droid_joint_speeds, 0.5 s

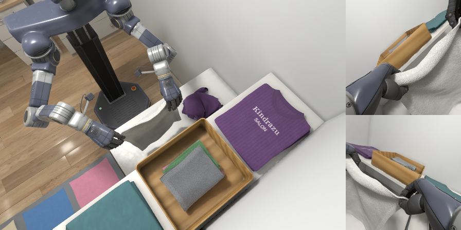R joints 36 79 -48 82 66 -71 24, 633 -126 436, 21 39 -90, 92 22 31, 0, tips 16 43 123, 21 57 125, 4 55 124, -12 51 122, -28 53 109. L joints 20 70 -34 88 33 -88 17, 633 127 414, 30 -7 -95, -92 22 -31, 0, tips 16 -41 123, 22 -58 126, 4 -55 125, -12 -50 122, -28 -52 109. Torso joints 601. Base. Camera 959 -88 1286, -30 21 -93, 58 81 0

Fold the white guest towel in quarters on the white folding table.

[-0.01, 0.02, -0.03, -0.01, -0.03, -0.05, 0.04, 1.00, 0.000, 0.000, 0.000, 0.000, 0.000, 0.000, 0.000, 0.000, 0.000, 0.000, 0.000, 0.000, 0.000, 0.000, 0.000, 0.02, -0.12, -0.05, 0.02, -0.07, 0.03, 0.01, 1.00, 0.000, -0.002, 0.000, 0.000, 0.002, -0.002, 0.000, 0.000, 0.000, 0.000, 0.002, 0.000, 0.000, 0.002, 0.000, 0.000, 0.000, 0.000, 0.000]
